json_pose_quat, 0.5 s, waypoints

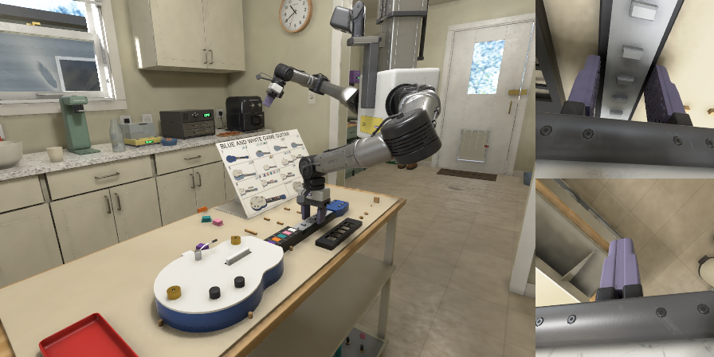R 479 -361 398, 52 2 -85, 10 -99 4, 0. L 393 281 44, -1 -1 -100, 70 -72 0, 47. Base. Camera 617 1169 436, -8 -96 -27, -100 9 -3
{"right": {"position": [0.479, -0.361, 0.398], "rotation": [0.007, 0.961, 0.054, 0.270], "gripper": 0.000}, "left": {"position": [0.393, 0.281, 0.044], "rotation": [0.003, 0.926, 0.377, -0.004], "gripper": 0.047}, "base": [0.000, 0.000, 0.000]}

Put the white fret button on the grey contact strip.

{"left": {"position": [0.400, 0.321, 0.102], "rotation": [-0.001, 0.869, 0.494, -0.003]}}
